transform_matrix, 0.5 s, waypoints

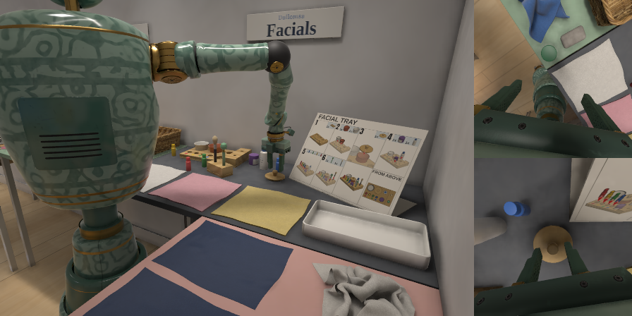R 156 -648 52, 4 -7 -100, -84 -54 1, 42. L 343 59 227, 0 0 -100, 0 -100 0, 110. Base. Camera -855 -193 448, 91 -26 -31, -27 -96 1
right matrix: 0.540 -0.841 0.041 0.156 -0.838 -0.541 -0.074 -0.648 0.084 0.006 -0.996 0.052; gripper: 0.042
left matrix: 1.000 0.001 -0.001 0.343 0.001 -1.000 0.001 0.059 -0.001 -0.001 -1.000 0.227; gripper: 0.110
base: 0.000 0.000 0.000

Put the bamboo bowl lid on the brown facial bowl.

right matrix: 0.533 -0.845 0.039 0.156 -0.842 -0.535 -0.073 -0.647 0.083 0.006 -0.997 0.027
left matrix: 1.000 0.001 0.000 0.343 0.001 -1.000 0.000 0.059 0.000 0.000 -1.000 0.227
